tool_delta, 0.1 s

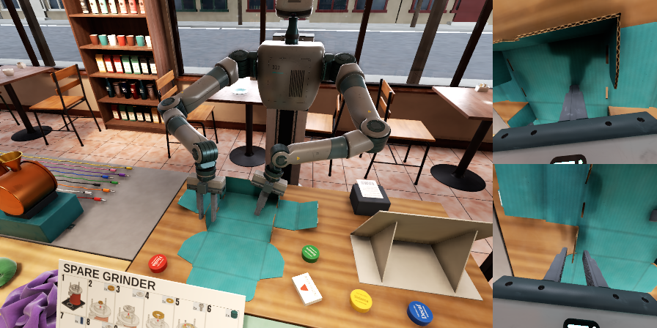R -151 703 700, -4 98 -17, 97 0 -24, 38. L 38 740 762, -30 95 -10, 93 27 -24, 0. Base. Camera 756, 0 56 83, 100 1 0

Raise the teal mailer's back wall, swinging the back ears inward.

R499501503500500500500 L503505517499500500500 B500500500
